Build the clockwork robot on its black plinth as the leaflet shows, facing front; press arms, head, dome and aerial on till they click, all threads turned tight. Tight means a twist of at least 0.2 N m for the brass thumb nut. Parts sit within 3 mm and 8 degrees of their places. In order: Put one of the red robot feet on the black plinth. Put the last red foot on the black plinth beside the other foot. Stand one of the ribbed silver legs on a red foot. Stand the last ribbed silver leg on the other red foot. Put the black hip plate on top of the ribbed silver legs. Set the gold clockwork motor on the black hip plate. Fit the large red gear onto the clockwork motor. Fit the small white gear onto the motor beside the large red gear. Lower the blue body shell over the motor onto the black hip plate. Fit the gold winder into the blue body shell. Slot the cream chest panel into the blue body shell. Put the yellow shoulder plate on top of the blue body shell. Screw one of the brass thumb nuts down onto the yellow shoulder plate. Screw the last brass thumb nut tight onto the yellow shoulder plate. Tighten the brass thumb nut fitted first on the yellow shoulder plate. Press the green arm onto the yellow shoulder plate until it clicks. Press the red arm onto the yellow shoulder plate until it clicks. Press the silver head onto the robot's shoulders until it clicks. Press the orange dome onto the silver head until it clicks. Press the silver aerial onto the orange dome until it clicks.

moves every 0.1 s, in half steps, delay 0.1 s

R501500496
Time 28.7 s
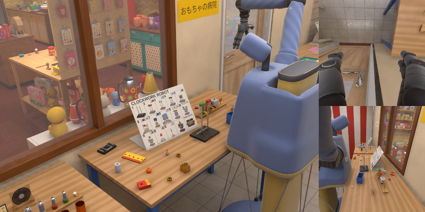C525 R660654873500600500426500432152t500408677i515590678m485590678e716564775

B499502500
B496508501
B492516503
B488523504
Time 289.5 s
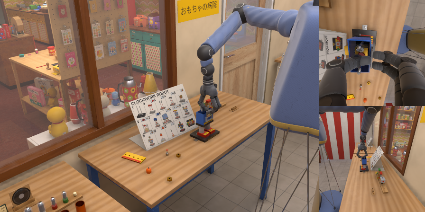C525 R566703669505600496570493429001t500487658i515511660m485511660e625575747

Rt500496500i500503500m500503500
Rt500495500i500504500m500504500
Rt500495500
Rt500496501
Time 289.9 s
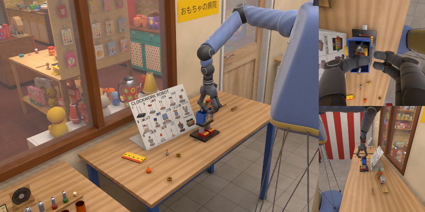C525 R566703669505600496570493429009t500483657i515514660m485514660e625575747

Rt500499501i500502500m500502500
Ri500502500m500502500
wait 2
R498486498
R498470498
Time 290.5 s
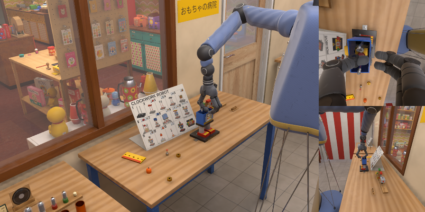C525 R566703669505600496570493429012t500482658i515517660m485517660e624575747

R500466500e504476499
R500470498e502476498
R500482498
hold
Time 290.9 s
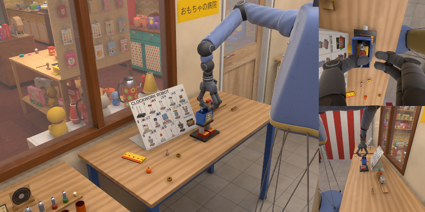C525 R565696669505600496570494429013t500482658i515517660m485517660e626569747

R501502496
hold
hold
hold
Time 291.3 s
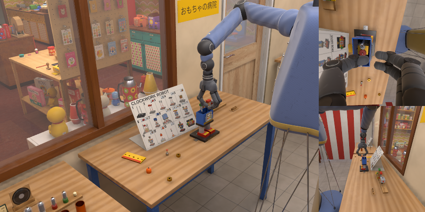C525 R565696669505600495570493429013t500482658i515517660m485517660e625570747

R491480494500502498500t500492500i500508500m500508500
R476462487500508498500t500484502i500517500m500517500
R445464472502514500500t500483502i500517501m500517501
R415478457502520500500
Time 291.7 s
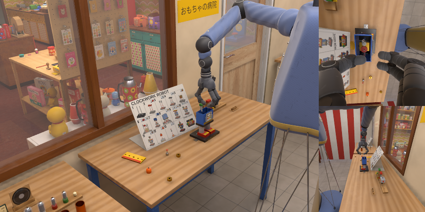C525 R559690666505600495566493425040t500468660i515531661m485530661e620566745

R397496449502526500500e400494452
R389510445502530500500
R387518445504534501500
R389524445504536501500
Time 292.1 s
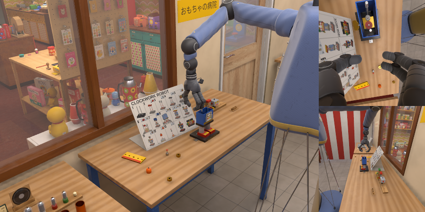C525 R534691655505600496547494412050t500463660i515535661m485535661e596568732

R391528444502538502500e403498428
R391528446503540503500e409488427
R389526447503542505500e416512424
R391528446503542503500e422532426
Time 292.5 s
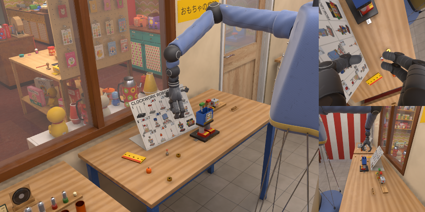C525 R509697644504600497518496402050t500463660i515535661m485535661e575569716

R389526447503542503500e425536422
R391530448503542505500e431538422
R389530447503542505500e434538416
R389534445503540505500e436544408
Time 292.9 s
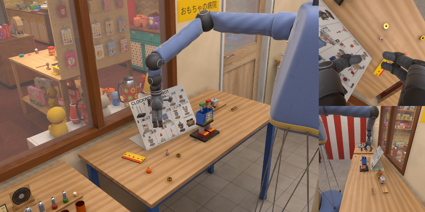C525 R484703633503600498486499401050t500463660i515535661m485535661e559577697

R395542446503536505500e437546402
R396546451503534505500
R407564455503532505500
R424574463501526504500
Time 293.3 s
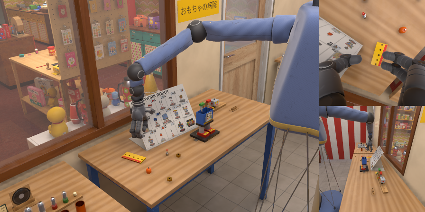C525 R464712624502600499463500407050t500463660i515535661m485535661e548585679

R446574474501520504500
R467570485503516505500
R485554495503510505500
R496538499502506502500
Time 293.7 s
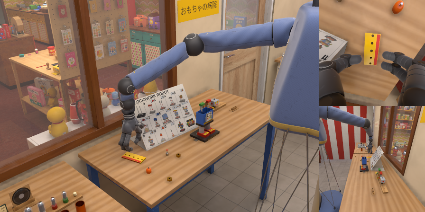C525 R452728618501600500449500414050t500463660i515535661m485535661e542600660

R500522502
hold
hold
hold
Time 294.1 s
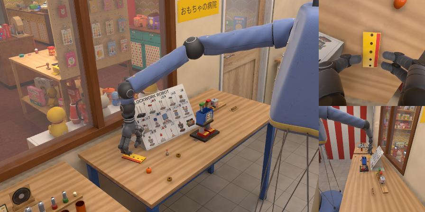C525 R452731619501600500448500414050t500463660i515535661m485535661e542602659

hold
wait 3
R502502500
hold
hold
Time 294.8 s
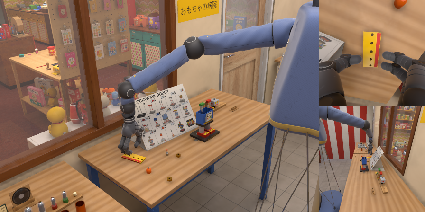C525 R452731619500600500448500414050t500463660i515535661m485535661e542602659

hold
R502518498
R504540499
R504550499
R502550498e502526480
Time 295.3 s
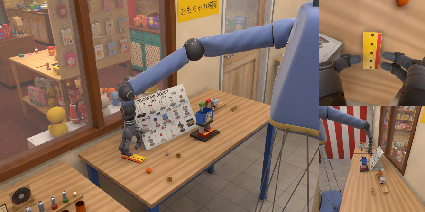C525 R452735619500600500448500414050t500463660i515535661m485535661e542605658

R502538498502498502500
R502522498
R502512498
hold
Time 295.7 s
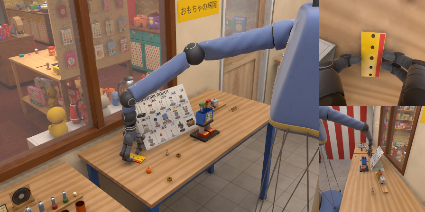C525 R453743619500600500449500414050t500463660i515535661m485535661e542610655

hold
Rt500503499i500498500m500498500
Rt500504498i500497499m500497499
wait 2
R502498498
R502492498
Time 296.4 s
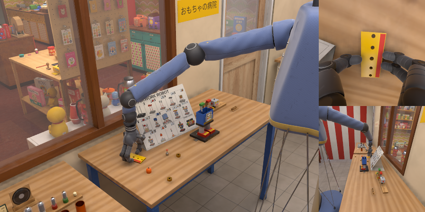C525 R453743619500600500449500414048t500464659i515535661m485535661e543610655

R500476498
R502454498t500503499i500498499m500498499
R509420504500490500500i500497499
R518396512500480500500t500504499m500497499
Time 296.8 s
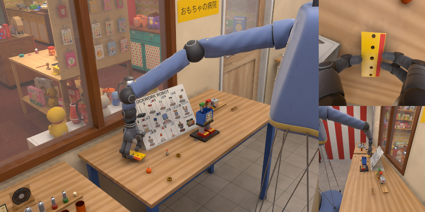C525 R453733620499600501452500412047t500465659i515534660m485534660e543603661

R536388522500472500500i500496499e511410570
R556394535500466498500t500505498m500496498
R574410547498460498500i500496498
R589430554498458498500t500506498i500495498m500495498
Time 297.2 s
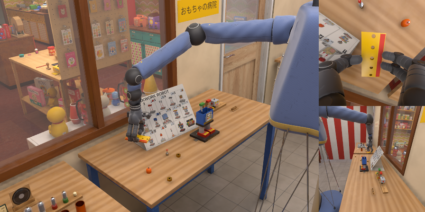C525 R462712625498600501471500404047t500465659i515534660m485534660e546587675

R599448560498456498500t500507497i500494498
R605462564501452496500
R606472566501452496500t500508497m500494498e565446588
R607478564499452496500e568450582
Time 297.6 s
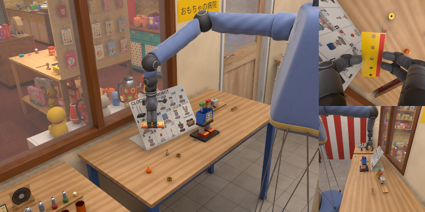C525 R487701640498600500510501401047t500465659i515534660m485534660e563571703

R610480567501452496500t500509496i500493497m500493497e578458584
R610482567500452498500e581464579
R610480567500454498500e586464576
R608478567501458496500t500510496i500491497m500492497e589466572
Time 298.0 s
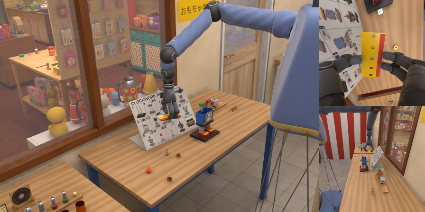C525 R511696655498600500545501411047t500465659i515534660m485534660e582562721

R607482562499462496500e588474564
R598482558500466498500t500511496m500491497e588472558
R585486551500474498500
R569490542500482498500t500513495i500490497m500490497
